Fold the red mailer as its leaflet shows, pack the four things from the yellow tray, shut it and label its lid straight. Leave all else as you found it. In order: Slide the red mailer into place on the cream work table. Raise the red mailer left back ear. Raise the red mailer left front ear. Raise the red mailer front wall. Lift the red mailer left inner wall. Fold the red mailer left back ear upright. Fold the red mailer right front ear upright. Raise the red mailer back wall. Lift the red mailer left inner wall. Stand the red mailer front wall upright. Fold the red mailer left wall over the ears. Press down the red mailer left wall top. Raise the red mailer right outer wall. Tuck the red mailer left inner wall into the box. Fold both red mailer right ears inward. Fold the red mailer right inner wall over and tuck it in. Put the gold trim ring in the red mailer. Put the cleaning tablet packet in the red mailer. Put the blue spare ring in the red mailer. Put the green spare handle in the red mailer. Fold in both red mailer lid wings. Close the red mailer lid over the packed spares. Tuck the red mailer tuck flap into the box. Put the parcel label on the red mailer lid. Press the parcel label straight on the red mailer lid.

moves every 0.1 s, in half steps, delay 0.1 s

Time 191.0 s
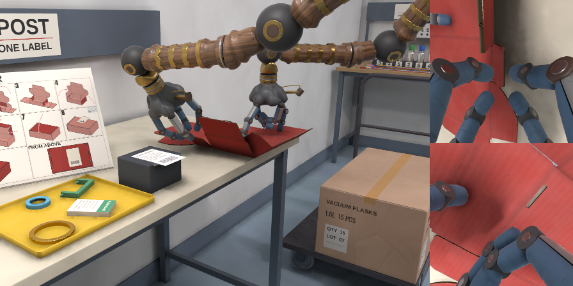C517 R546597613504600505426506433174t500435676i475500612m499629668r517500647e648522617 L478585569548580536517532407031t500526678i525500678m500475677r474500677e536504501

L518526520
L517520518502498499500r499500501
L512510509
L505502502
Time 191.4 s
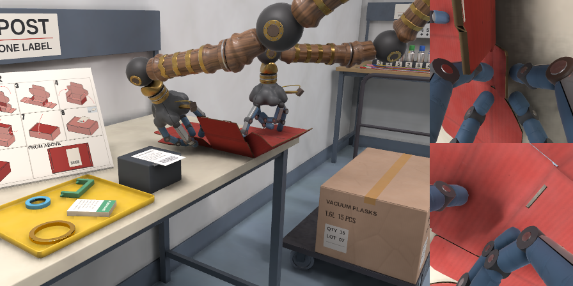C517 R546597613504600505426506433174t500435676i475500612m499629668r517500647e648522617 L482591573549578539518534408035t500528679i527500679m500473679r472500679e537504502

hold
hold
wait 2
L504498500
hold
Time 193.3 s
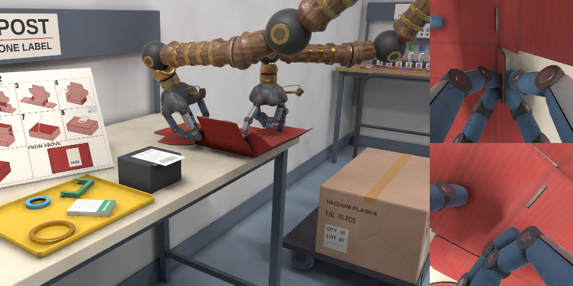C517 R546597613504600505426506433174t500435676i475500612m499629668r517500647e648522617 L485588577540590518513514402011t500517679i513500679m500486679r485500679e543507508

L518490513477500521500t500493497i492500494m500507494r509499494
L520490512479498528500t500491496i489500492m500511493r514499492
L522490511482498530500
L524488507485498531500r511499494
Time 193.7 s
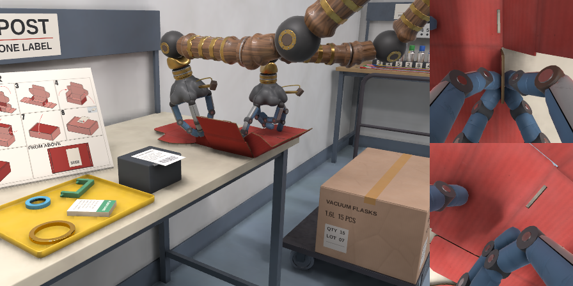C517 R546597613504600505426506433174t500435676i475500612m499629668r517500647e648522617 L488586579525597503512500401007t500514678i512500678m500488678r487500678e550512510

L525488505487496530500
L528488501489494531500
L532488496492492532500m500511494
L536488492497490531500
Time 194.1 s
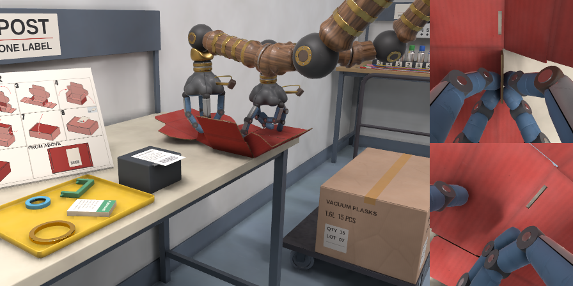C517 R546597613504600505426506433174t500435676i475500612m499629668r517500647e648522617 L492584580501600494516494401006t500514678i511499678m500488678r487501678e561522507

L540490485503486530500
L541494480508486527500
L543498474514488526500
L544506472521490523500
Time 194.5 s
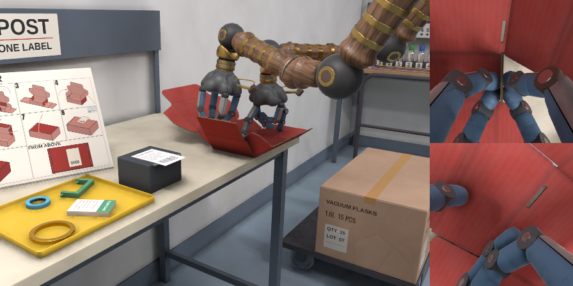C517 R546597613504600505426506432174t500435676i475500612m499629668r517500647e648522617 L499582578478598496526501403006t500514678i511499678m500488678r487501678e575533498

L545512466526494518500i490502494m500510494r509498495
L543522463526502515500
L541528466526506515500
L531526474522504515500t500494497i492502495r508497495
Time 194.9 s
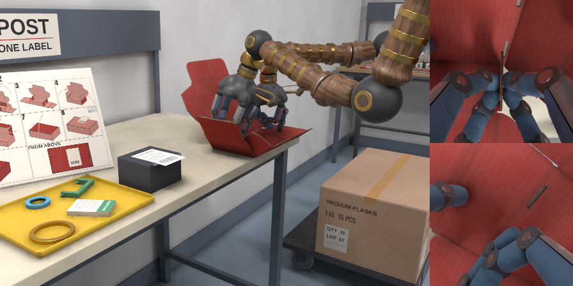C517 R546597613504600505427506432174t500435676i475500612m499629668r517500647e648522617 L507584572463592512527523407006t500513677i511499678m500488678r488501678e593543481

L522520481515502515500
L513510491507502510500
L509506495
hold
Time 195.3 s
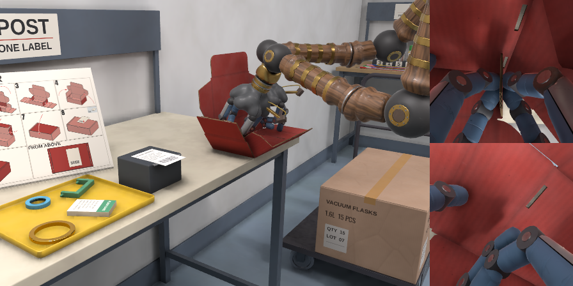C517 R546597613504600505427506432174t500435676i475500612m499629668r517500647e647522617 L511587568454585524522537410006t500513677i512499678m500487678r487500678e605547470

hold
R505502502
R508488502 Lm501511494r509496496
R509476504m503495503
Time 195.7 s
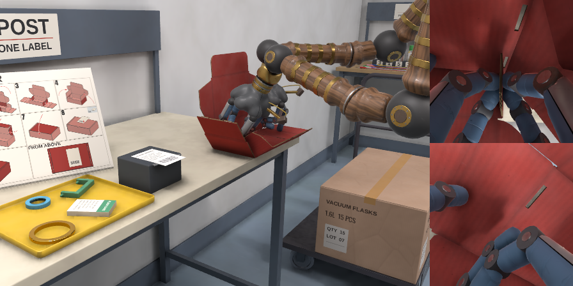C517 R546597613504600505427506432172t500436676i475500612m498628669r517500647e648522617 L511587568454585524522538410005t500513677i512499678m500488678r488500677e605547470

R508470502m509497502
R506478499m508502499
Rm501503499
Rm497503499
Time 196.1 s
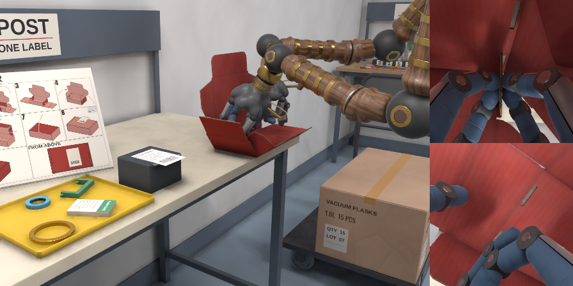C517 R548592614506600507426509434166t500436677i475500612m503622672r517500647e647521618 L511587569454585524522537410005t500513677i512499678m501488678r488500678e606547469

R502498499500500500500m497502499 L502498499500500500500
Lt501494497i492503496r507495496
L501502497
hold
